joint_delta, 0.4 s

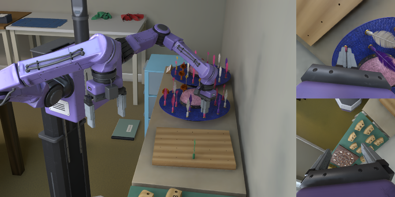R joints 163 65 46 108 73 134 -171, 403 -331 439, 0 0 -100, 39 92 0, 94. L joints 133 83 26 104 -67 -80 109, 427 459 91, 0 -1 -100, -92 38 0, 6. Torso joints 757. Base. Camera 959 -1064 965, -44 78 -45, 87 49 0

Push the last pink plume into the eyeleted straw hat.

R501501500501499500500500 L502501500502497498500516 B500500500
